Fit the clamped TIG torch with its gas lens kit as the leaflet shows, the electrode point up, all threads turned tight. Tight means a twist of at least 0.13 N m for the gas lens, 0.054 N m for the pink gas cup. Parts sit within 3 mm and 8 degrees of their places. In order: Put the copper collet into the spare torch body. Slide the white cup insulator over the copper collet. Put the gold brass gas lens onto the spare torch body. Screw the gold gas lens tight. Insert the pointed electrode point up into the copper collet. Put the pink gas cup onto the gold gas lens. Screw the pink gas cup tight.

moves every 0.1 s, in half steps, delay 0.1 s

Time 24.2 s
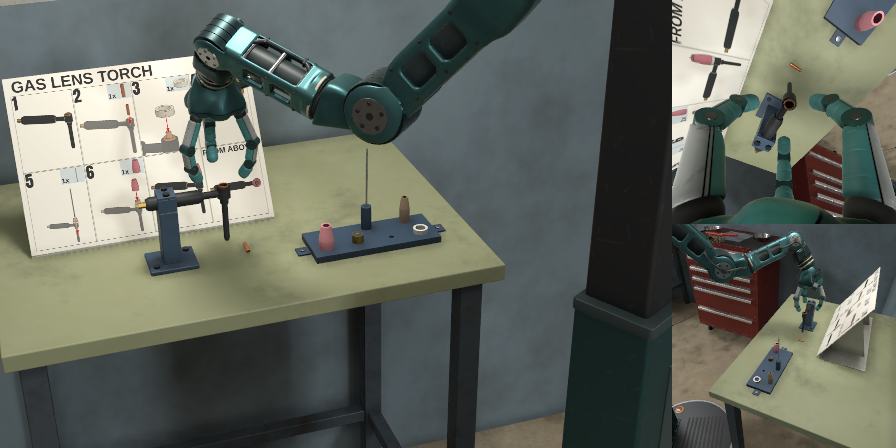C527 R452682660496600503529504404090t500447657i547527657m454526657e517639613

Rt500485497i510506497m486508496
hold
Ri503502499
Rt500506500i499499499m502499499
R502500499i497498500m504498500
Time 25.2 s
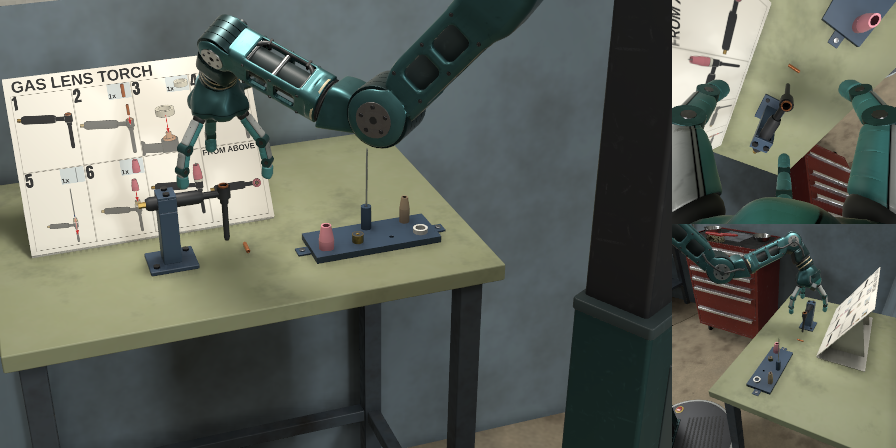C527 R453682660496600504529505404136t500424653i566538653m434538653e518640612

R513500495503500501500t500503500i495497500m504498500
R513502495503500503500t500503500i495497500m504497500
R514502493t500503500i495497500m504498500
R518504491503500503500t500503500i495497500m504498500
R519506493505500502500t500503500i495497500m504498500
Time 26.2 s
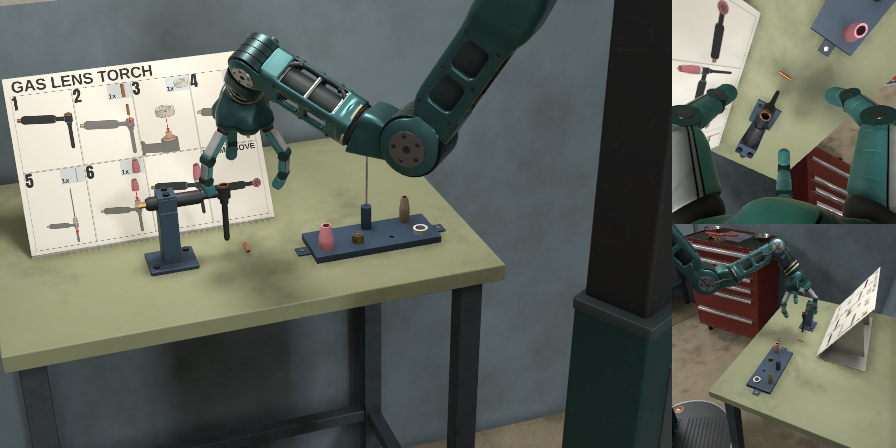C527 R462685656490599511528513405111t500433653i552530652m444532652e529649606

R511520496506500504500t500504500i495497500m504497500
R509522497506500504500t500504500i495497500m504497500
R510524499506500504500t500504500i495497500m504497500
R508526499506500506500t500504500i495497500m504497500
R506528500508500506500t500505500i495497500m504497500
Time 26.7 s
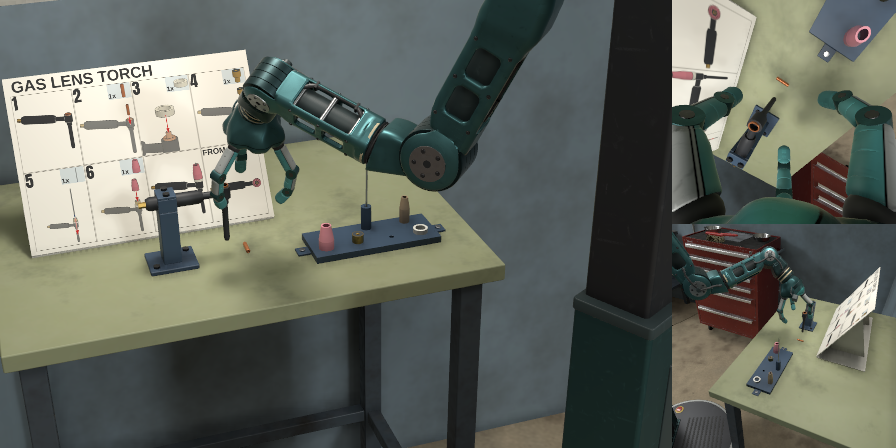C527 R465691656486598517527520406097t500439652i545526652m450529652e536652602

R504528501508500504500t500505500i496497500m504497500
R503526501506500504500t500505500i496498500m504497500
R501524502504500505500t500504500i496498500m504497500
R501522502504500505500t500504500i496498500m504497500
R501520502505502502500t500505500i496498500m504497500
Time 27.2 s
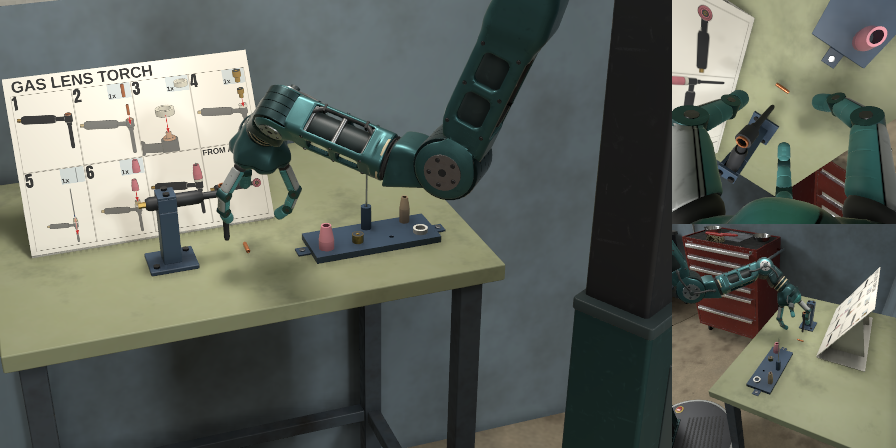C527 R465698656481596522526527407083t500446652i539523652m456525652e540654600

R501518502505502502500t500505500i496498500m504498500
R501516502503500503500t500505500i496498500m504498500
R499514503t500505500i496498500m504498500
R499512503503500501500t500505500i496498500m504498500
R499510503503500501500t500505500i496498500m504498500
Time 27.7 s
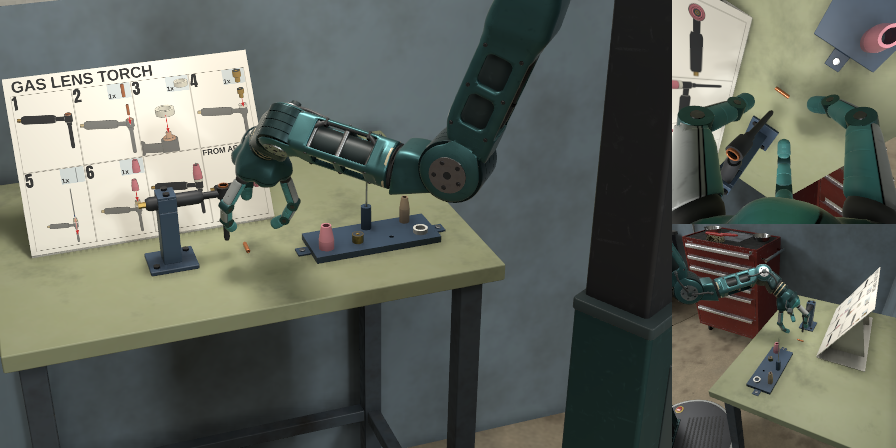C527 R465703657479594525525530408070t500453652i534519652m462522652e542655599

R500510500503500501500t500505500i496498500m504498500
R500508500t500505500i496498500m504497500
R500508500501500502500t500505500i496498500m504497500
R499506503t500505500i496498500m504497500
R499506503503500501500t500505500i496498500m504497500
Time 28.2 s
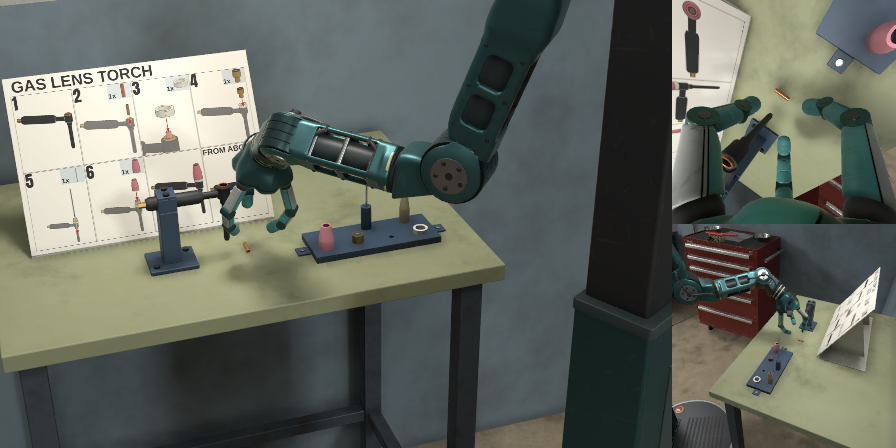C527 R465705657478594527525532409056t500461653i528516652m467519653e542655599

R498504501t500505500i496498500m504497500
R500504500t500505500i496498500m504497500
R500504500t500505500i496498500m504497500
Rt500505500i496498500m504497500
R500502500501500502500t500505500i496498500m504498500
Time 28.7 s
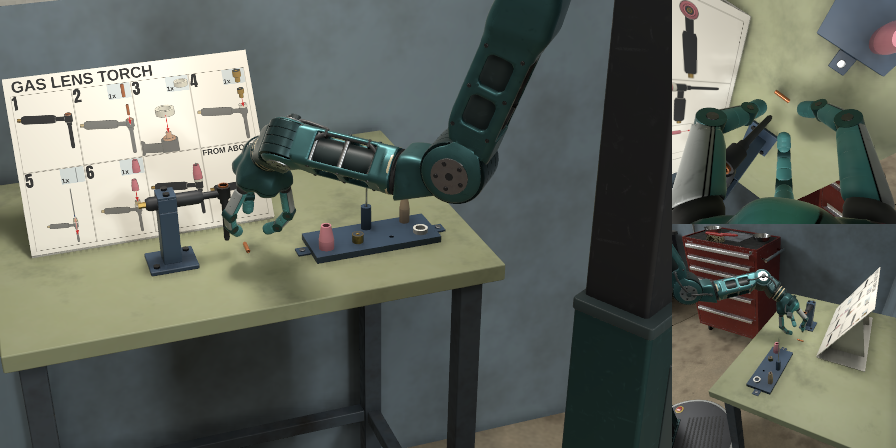C527 R465706657478593528524533409042t500469652i523513652m473515652e542655599

Rt500505500i496498500m504497500
R501502502t500505500i496498500m504497500
Rt500505500i496498500m504497500
R498502501t500505500i496498500m504497500
Rt500505500i496498500m504497500
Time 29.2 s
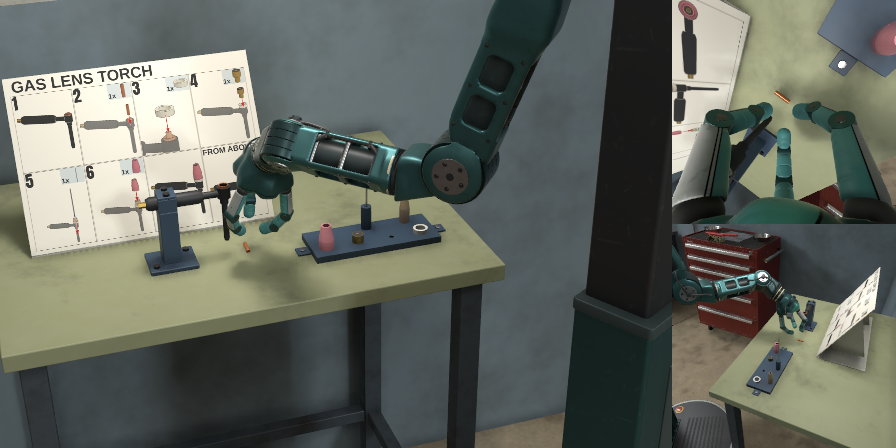C527 R465707657477593528524534409028t500476652i517510652m479512653e543655598

Rt500505500i496498500m504497500
Rt500505500i496498500m505497500
Rt500505500i496498500m505497500
Rt500505500i496498500m505497500
Rt500505500i496497500m505497500
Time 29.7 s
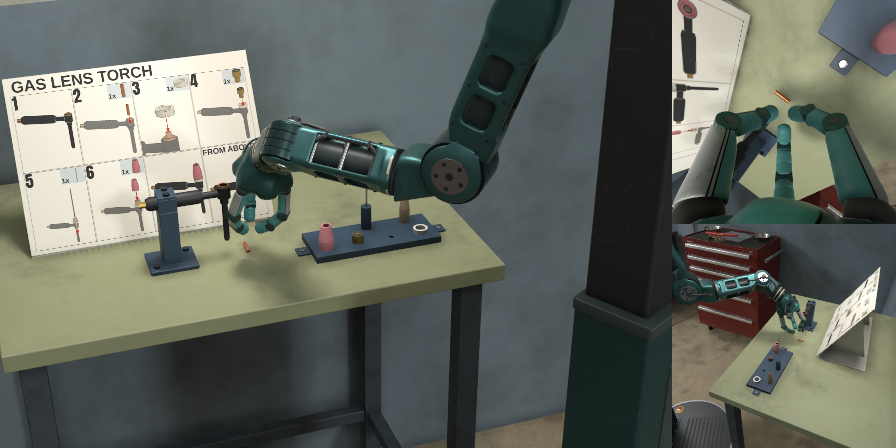C527 R465707657477593528524534409014t500484653i512507652m486508653e543655599

Rt500505500i496497500m505497500
Rt500505500i495497500m505497500
Rt500505500i495497500m505497500
Rt500505500m505497500
Rt500501500i498499499m503499499
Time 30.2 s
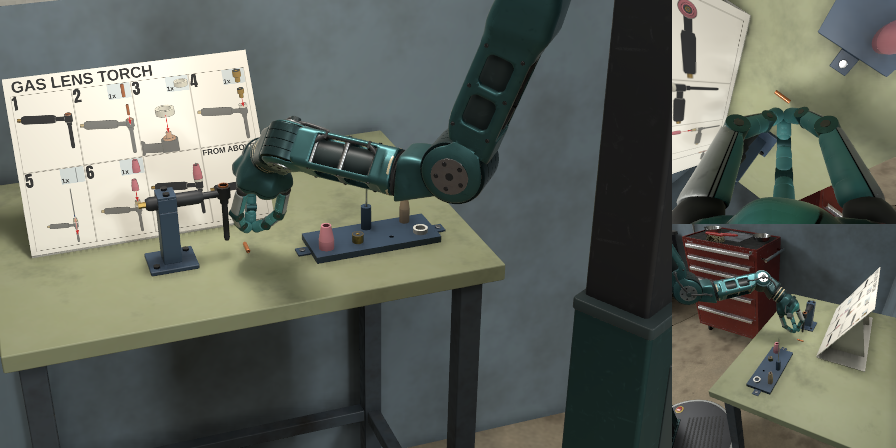C527 R465707657477593528524534409001t500491653i507504653m492505653e543655599

Rt500505497i493496496m507496496
Rt500505497
hold
Rt500505498
hold
R500502500
R497512503
R493524509
R489538512
R488548515
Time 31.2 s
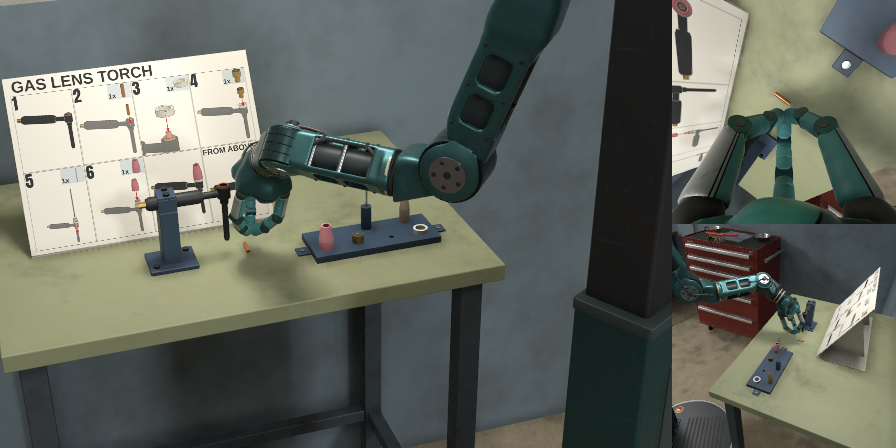C527 R464710658477593528524534409000t500492653i506504653m493504653e541655599

R489540512
R496526506503502501500
R499512503503504501500t500504498
R503510497500506500500
R505510496499508498500
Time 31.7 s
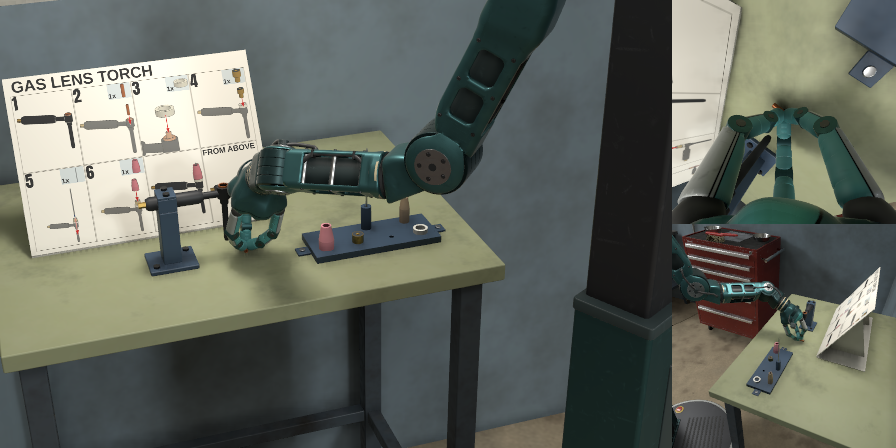C527 R462717661477593530523535409000t500492653i506504653m493504653e537653601

R505510496499508498500
R506510494497508499500
R508510493497510499500
R508510493499510498500i494497497
R508508493499510496500
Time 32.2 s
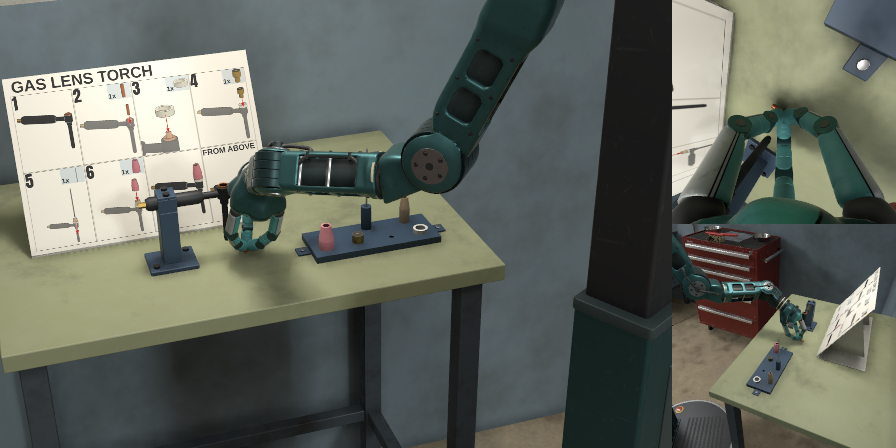C527 R462717661479593531515535408000t500492653i506504653m492504653e536652601

R506510494499510496500
R506510494499510498500
R506510494497508499500t500503498
R508510493497508499500i495497497
R508510493499510498500
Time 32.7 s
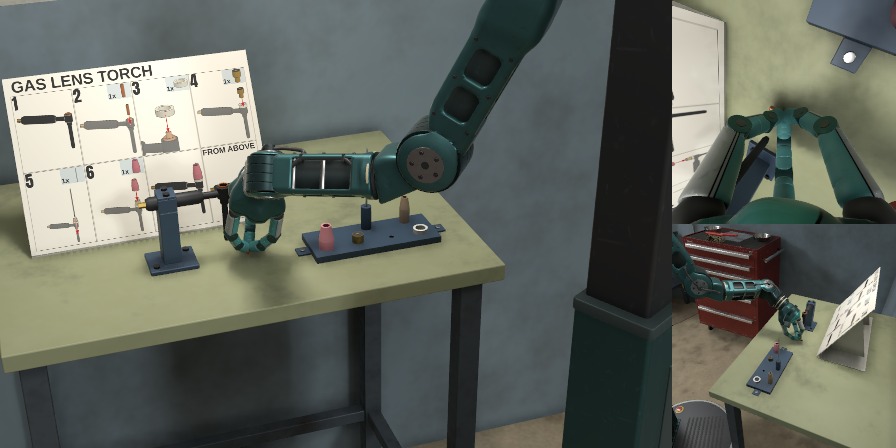C527 R463717659482593533508535407000t500492653i506504653m492504653e534652601

R508508493499510498500t500506497i492495495m510494495
R502502495499510498500
R503500497499510498500t500507497
R505500496500508500500i491495496
R503500497500508500500t500508496i490494494m509495494
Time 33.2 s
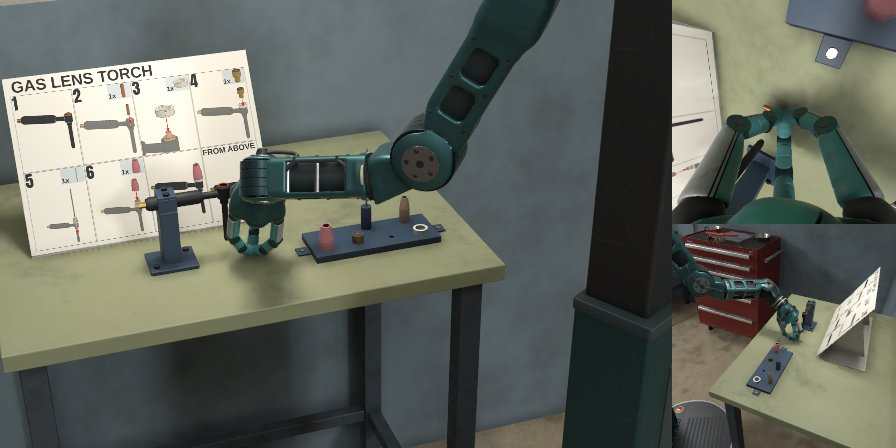C527 R465718658486593534499534406000t500492653i506503653m494503653e532651600

R503500497500510500500t500509496i488493493m511494493
R502502495500510500500t500510495i487493492m512493492
R502500495500508500500t500510495i486492492m513492492
R503500497500508500500t500511494i485491491m514492491
R501500497500510500500t500512494i484491490m515491490
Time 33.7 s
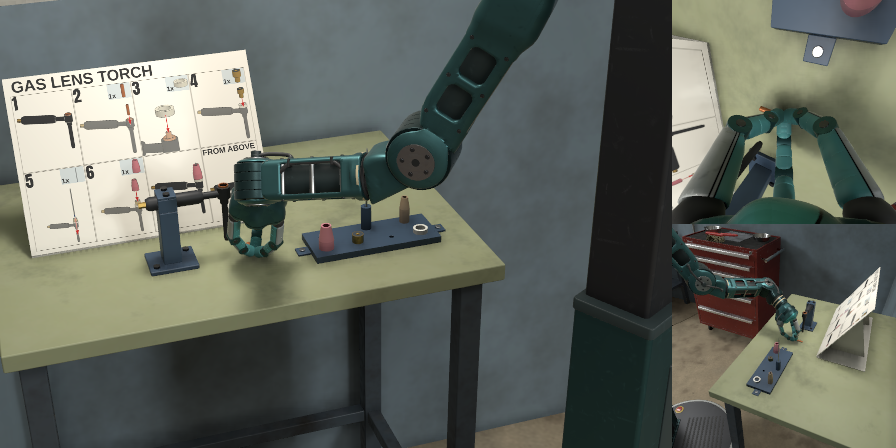C527 R466718657488593535491535407000t500493653i506503653m494504653e530650600

R503500497499510498500t500513493i483490489m516491489
R503500497500508500500i482490488m517490488
R503502497500508500500t500508496i489494494m510494494
R502500495500510500500t500503498i495497497m505497497
R502500495500510500500
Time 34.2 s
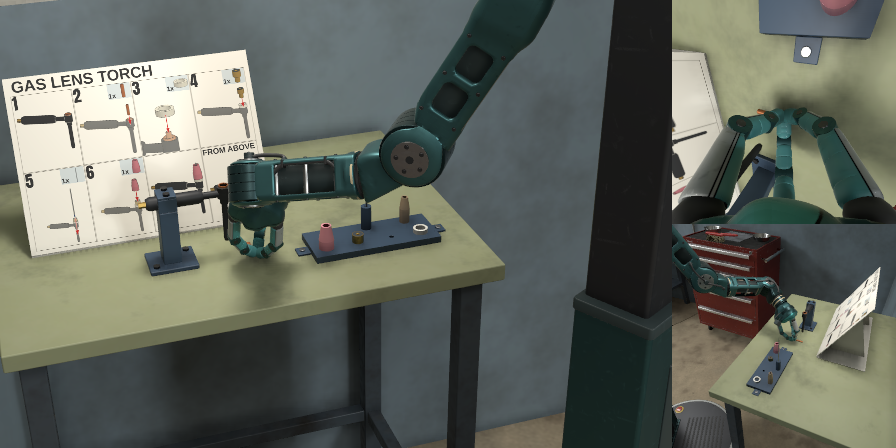C527 R466718656491593536483535408000t500493653i506503653m494504653e528649600

R503502497500508500500m505497497
R503502497498508501500
R503500497498510501500t500504498i495497497m505497497
R503500497499510498500
R503500497499508498500
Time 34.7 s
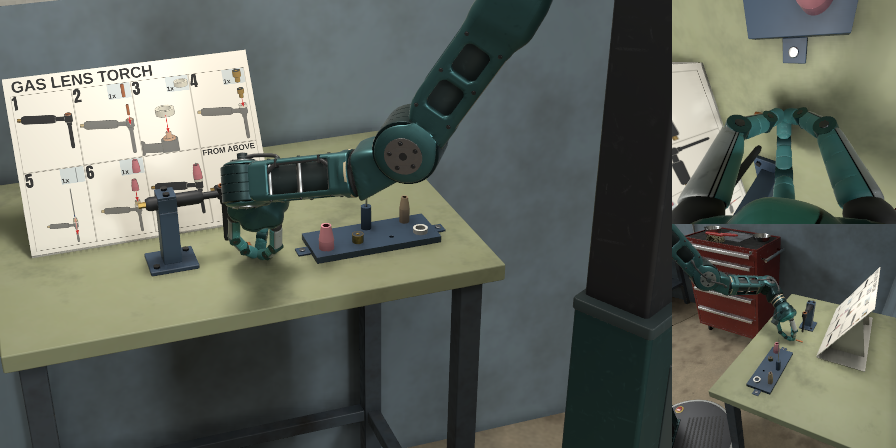C527 R467718655494593536475534409000t500492653i506504653m493504653e526648600

R503500497500508500500
R503502497500510500500i495497497
R503500497500510500500m504497497
R502500495500508500500t500503498
R502500495500508500500
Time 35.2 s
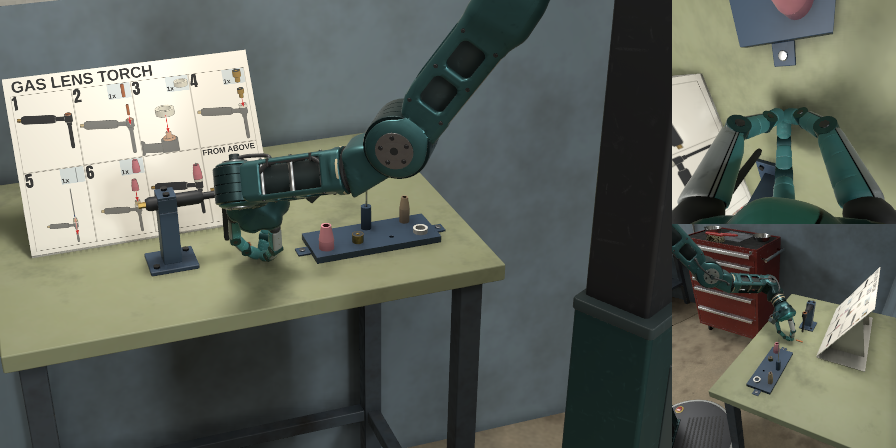C527 R468718654498593537467534412000t500492653i506504653m493504653e523646601

R501500497500508500500
R503500497500510500500
R503500497500510500500i496497497
R501500497500508500500
R503500497500508500500
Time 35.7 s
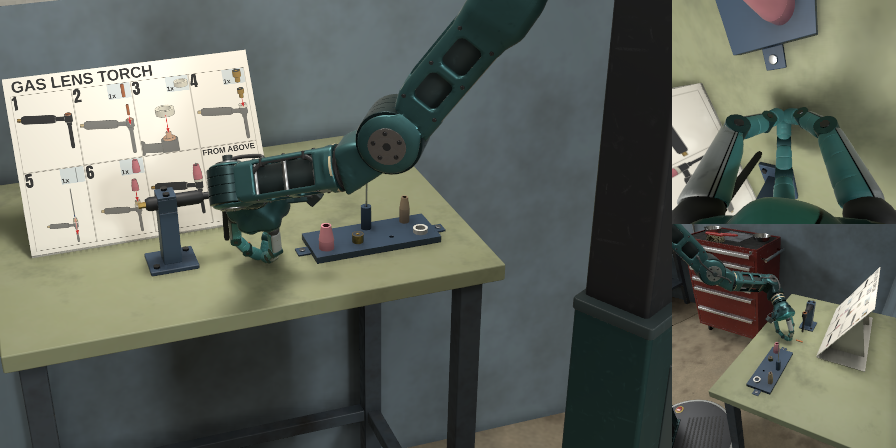C527 R469718653501593537460534415000t500492652i506504653m493504653e520644601

R503500497500510500500
R503500497500508500500
R501500497500506500500
R501500497499504498500
R501500497500504500500
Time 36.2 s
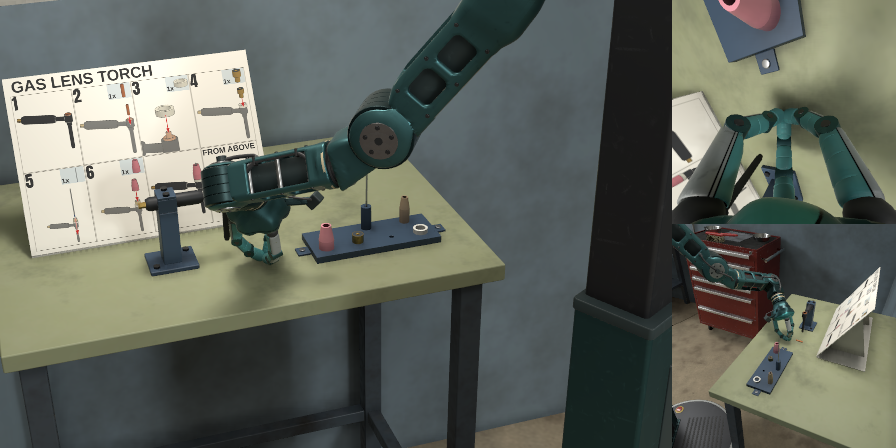C527 R470718652503593537454534418000t500492652i506504652m493504653e517643601

R502500499500502500500
Rm504498497
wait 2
Rt500502499i497498498m502499498
Rt500496499i503502499m497502499
Rt500490500i510506500m490506500
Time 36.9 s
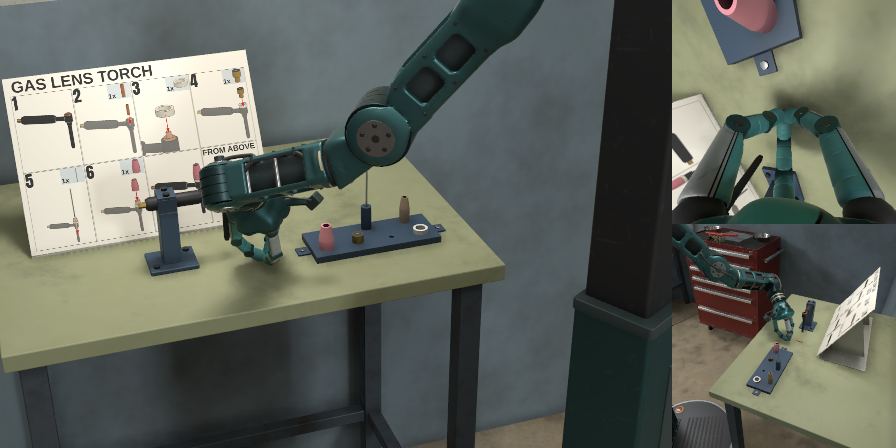C527 R470718652504593537453534419000t500492652i507504652m492504652e516642601

Rt500488500i512507500m489506500
Rm491505501
Rm496502501
R500494500t500499501i505503502
R500482500
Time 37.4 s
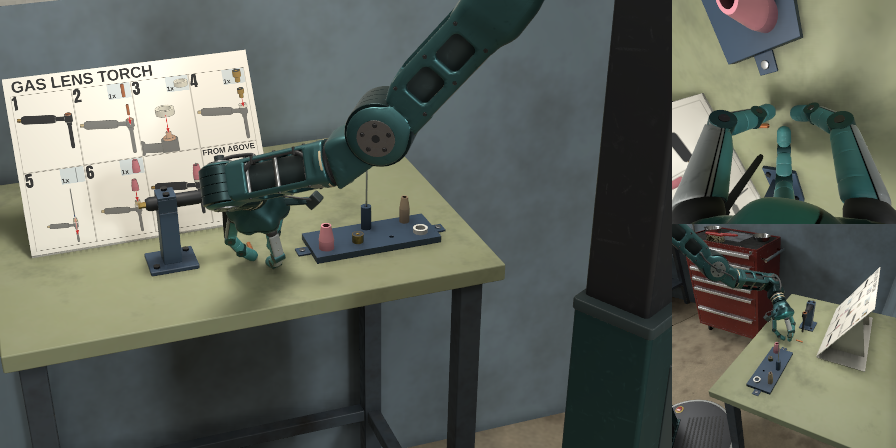C527 R470718652504593537453534419023t500479652i516509651m482510652e516642601

R500470500t500501500i501501501
R502462499i499499500m501500500
R500462500
R500472500
R500482500i499499500m501499500
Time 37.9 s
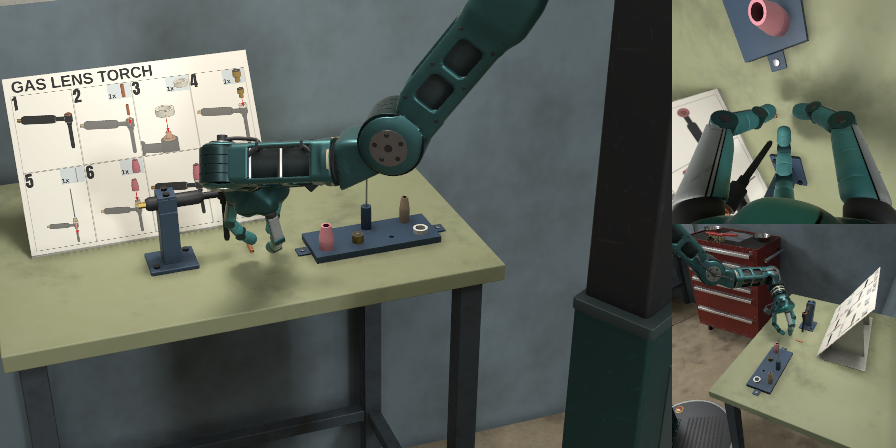C527 R470710652504593537453534419024t500480652i518510652m482510652e521645600

R500490500
hold
R500498500
hold
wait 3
R499500504500496500500t500501500i498499499m502499499
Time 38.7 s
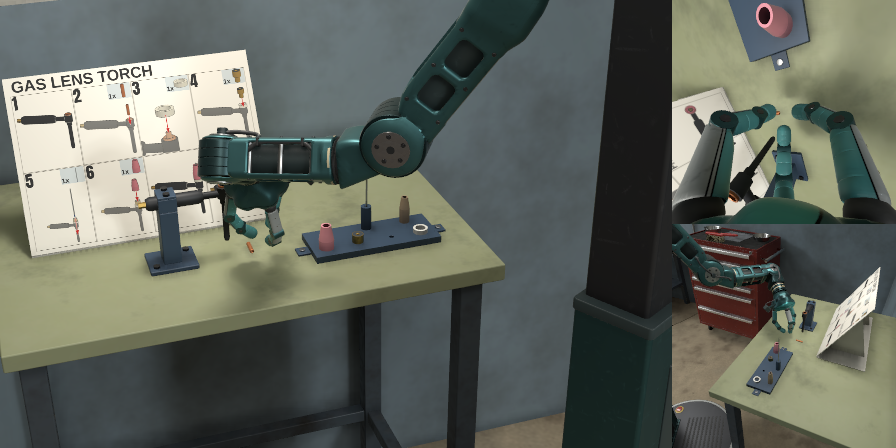C527 R470708652504593537453534419022t500480652i517510652m483510652e521646600

R500500506501492497500t500505498i493496497m507496497
R498502507503484497500t500501500i498499499m502499499
R494506508502476495500t500504498i494497497m506497497
R493510511502470495500t500498502i503502502m497502502
R492510513504468494500t500499501
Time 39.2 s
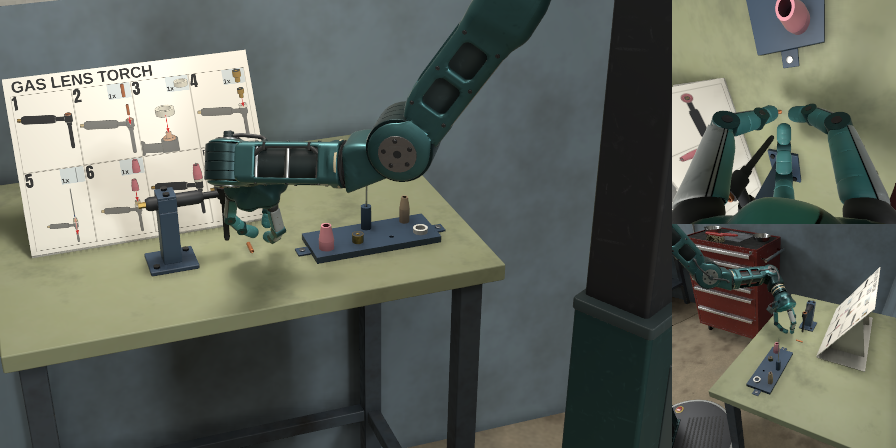C527 R469708654502592539466537413013t500484651i512507650m488507650e524647600

R490510514504466494500
R488512513504464494500
R489512512504466494500
R489512512504466492500
R489512512504466494500
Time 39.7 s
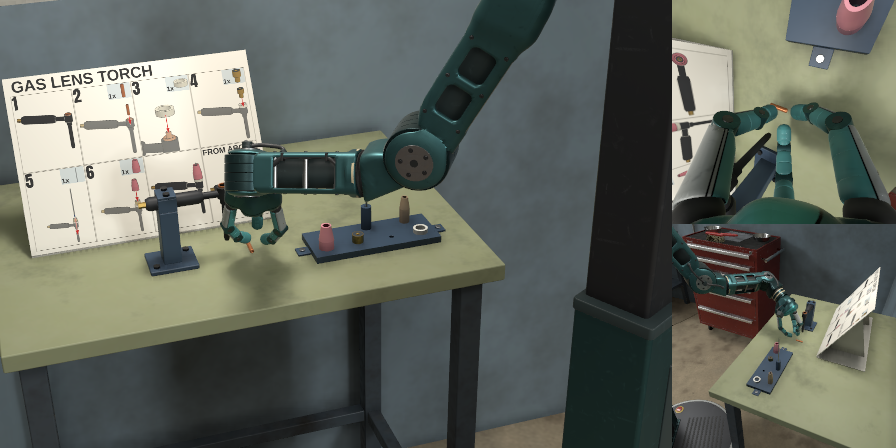C527 R466712657495591541498541409019t500482652i516509653m485509653e529650599

R489510512504468494500
R493508509502474495500
R494508508503480497500
R496514508502486499500
R496520508502492499500
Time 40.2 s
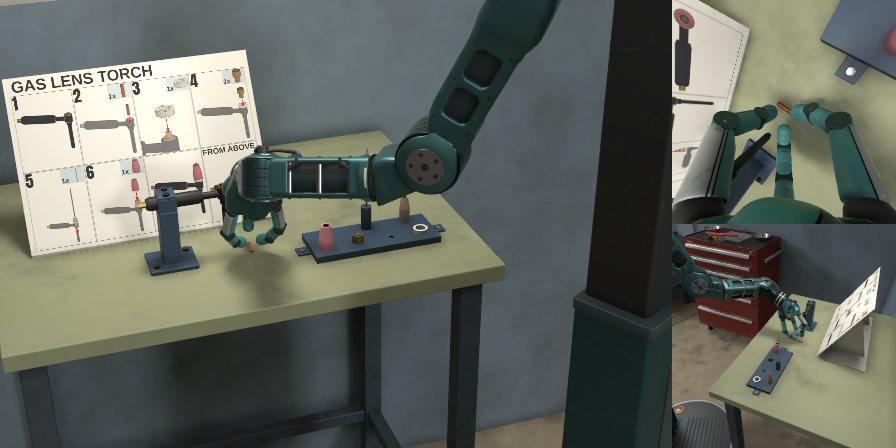C527 R463714660489590542522544413019t500482652i516509653m484509653e534652599

R496520508
R498518507
R499512504
R499508503
R501508502
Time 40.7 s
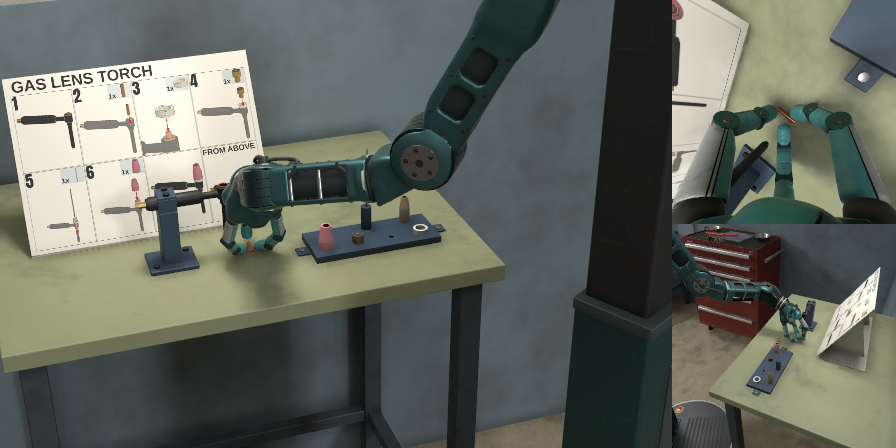C527 R463718662488590543524544414018t500482652i515509652m485509652e532651601

hold
Rm498501501
Ri502501501
hold
Rm497502501
hold
Ri503502501
Rt500502500i500500501m500500501
Rt500505500i498499501m502499501
Rm503499501
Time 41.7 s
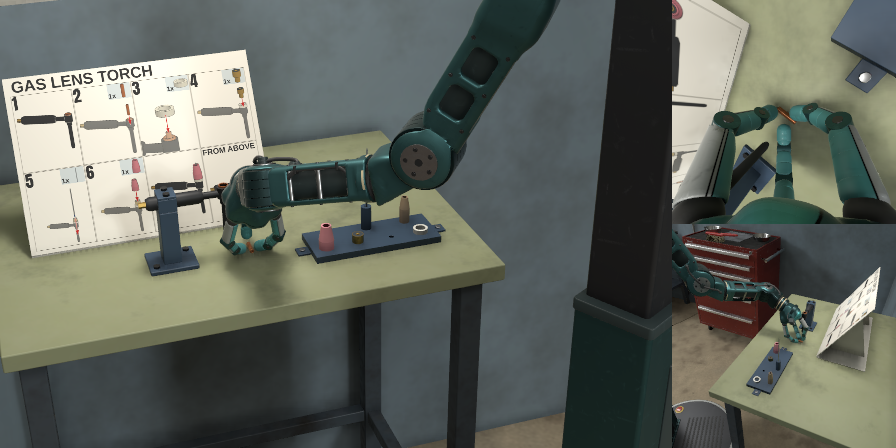C527 R463718662488590543524544414017t500483652i514508652m486508652e532651601

Rt500505500i497498501m503498501
Rt500505500i497498500m503498500
Rt500505500i497498500m503498500
Rt500505500i497498500m503498500
Rt500505500i497498501m503498501
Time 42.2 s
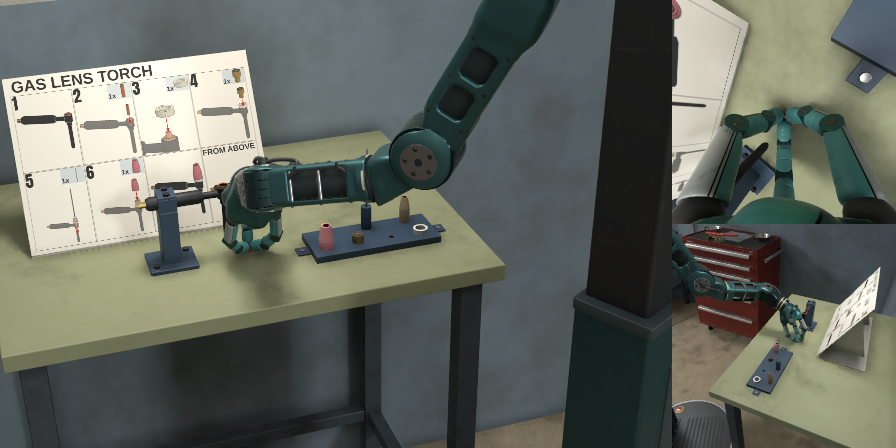C527 R463719662488590542524544414003t500491652i509505652m491505652e532651601

Rt500501500i499500500m501500500
Rt500503497i496498497m504498497
Rt500504497i495497496m505497496
Rt500506497i493496496m507496496
R502502499
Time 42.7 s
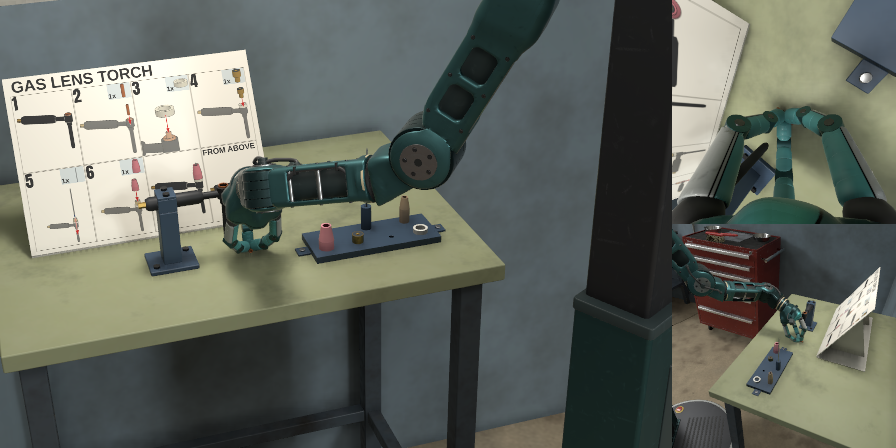C527 R463719662488590543524544414000t500493652i508504651m492504651e532651601

hold
Rt500501500i500500501m500500501
Rt500502500i498499501m502499501
R502504499497502499500m501500501
R503504497497504499500t500503498i497498498m503498498
R505506496500506500500t500506497i494497496m506496496
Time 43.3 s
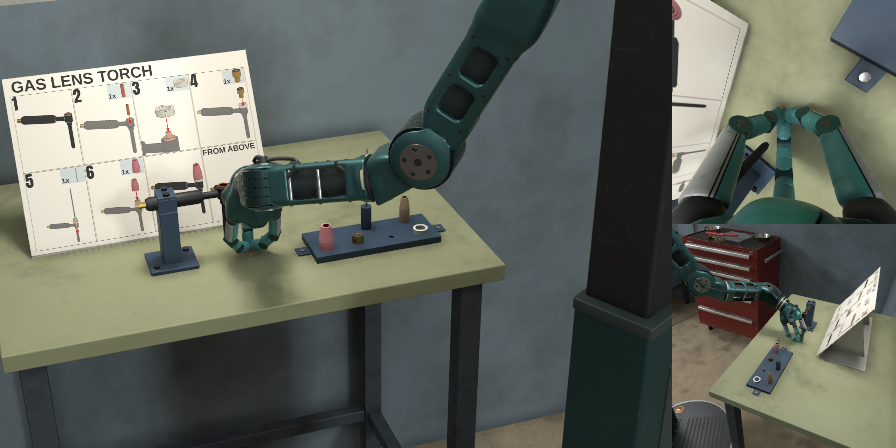C527 R463718662488590542524544413000t500493653i508504653m492505653e531651601

R505506496500506500500
R505504496499508498500t500505497
R504504494497508499500t500507497i493496496m507496496
R504504494497508499500t500507496i492495495m508495495
R504504494497510499500t500508496i491495495m509495495
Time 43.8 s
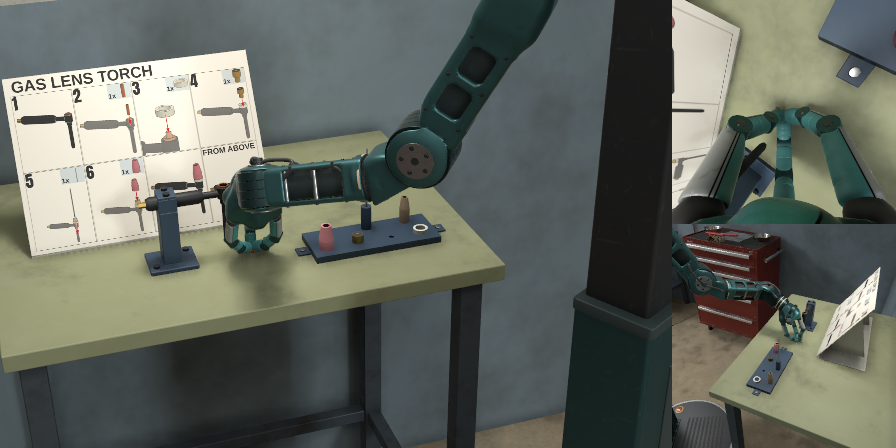C527 R464718661491590542518543412000t500493652i507504652m493504652e530650601

R506506494500510500500t500509495i490494494m510494494
R504506494500510500500
R506506494497510499500
R506504494497510499500
R506504494499510498500
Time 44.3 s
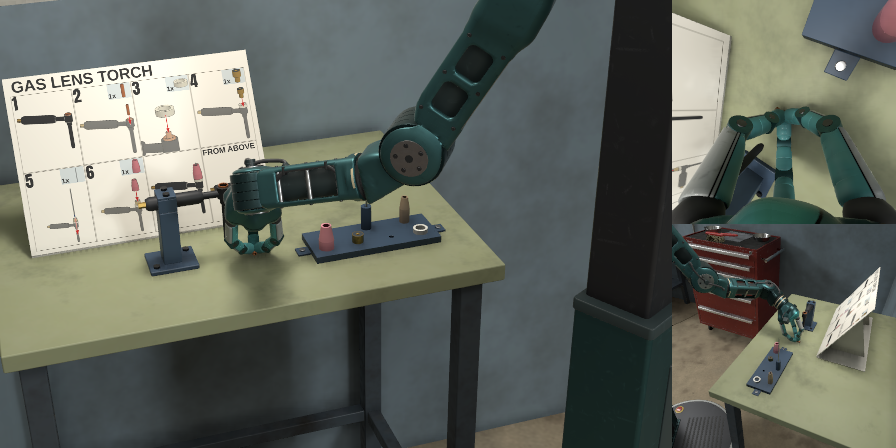C527 R465718660495590542510543410000t500494652i507504652m493504652e528649601

R504506494499510498500
R504506494498508501500
R506504494498508501500
R506506494497510499500
R505506496497510499500
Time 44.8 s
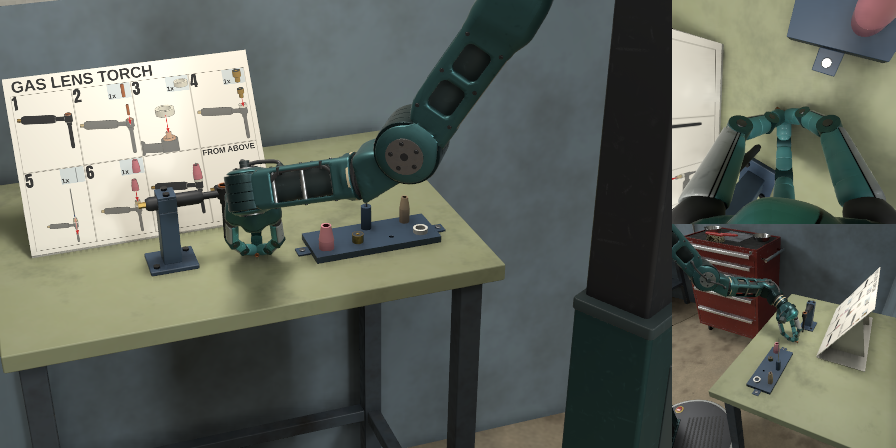C527 R466718658498591542503542409000t500494652i507504652m493504652e526648600

R506506494497510499500
R506506494499510498500
R506506494499510498500
R506506494497510499500
R506506494498510501500
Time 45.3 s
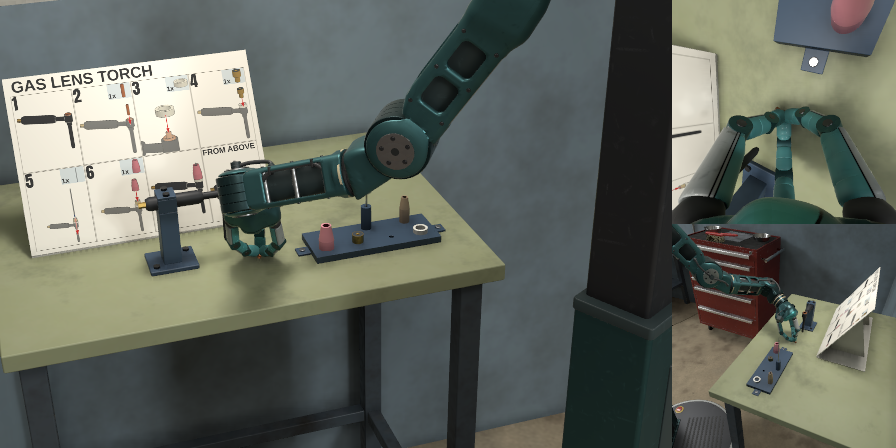C527 R467718657503591542495542409000t500494652i507504652m493504652e523646600

R504506494498508501500
R506506494497508499500
R506506494497510499500
R506506494497510499500
R506506494497510499500
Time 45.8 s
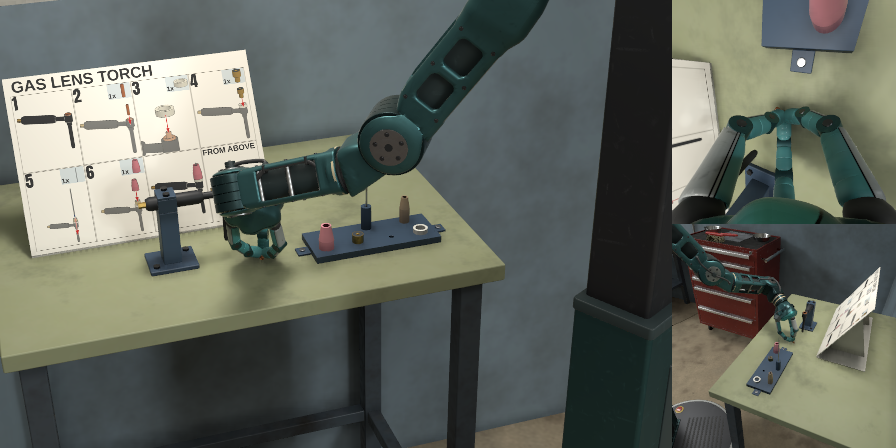C527 R469718656506591541487541410000t500494652i507504652m493504652e521645601

R506506494498510501500
R504506494498510501500
R506506494497510499500
R506506492497510499500
R506506492498508501500
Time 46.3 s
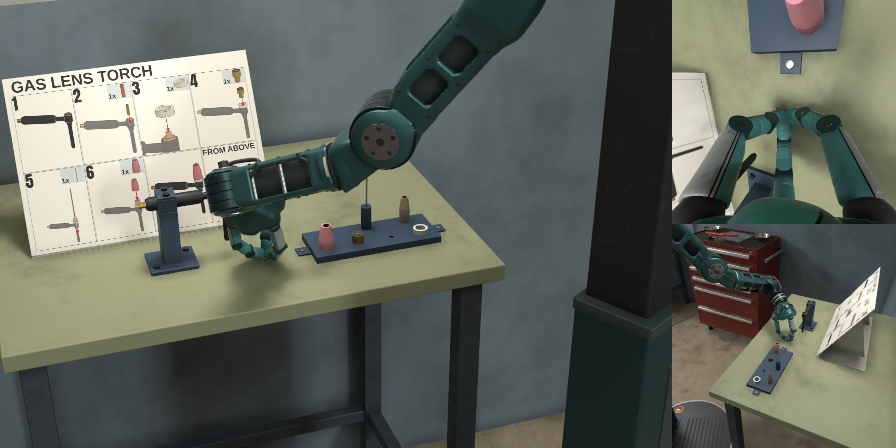C527 R470718654509591539479540411000t500494652i507504652m493504652e518643601

R506506494498508501500
R506506494497510499500
R508506493497510499500
R506506494497510499500
R506506494497510499500
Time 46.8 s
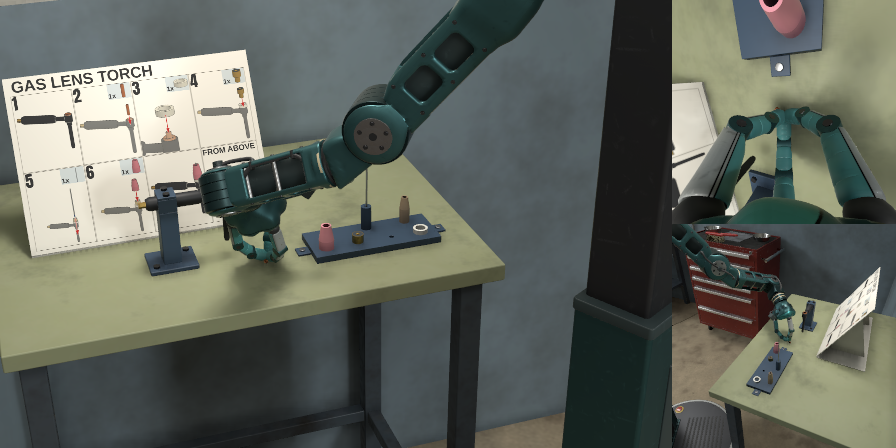C527 R471718653512592538471540413000t500494652i507504652m493504652e515641601

R508506493497510499500
R508506493497510499500
R508506493498508501500
R508506493497508499500
R506506494
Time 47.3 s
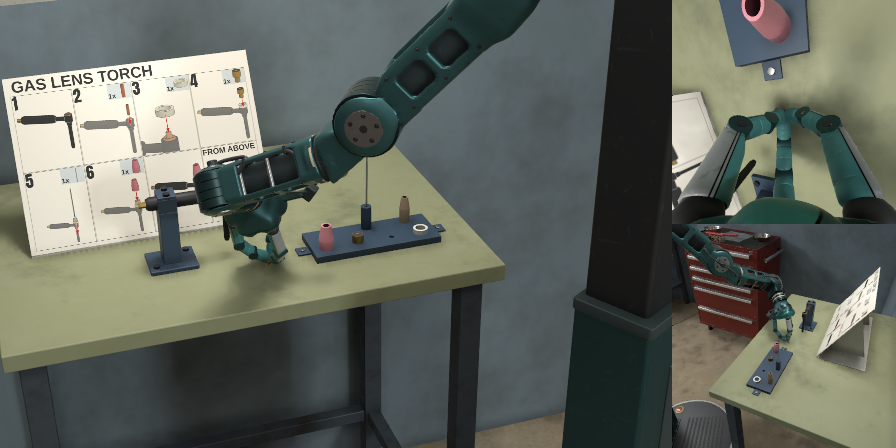C527 R472718652515592537464539415000t500494652i507504652m493504652e512639602

hold
R503506497500502500500
hold
hold
R502504499t500508496
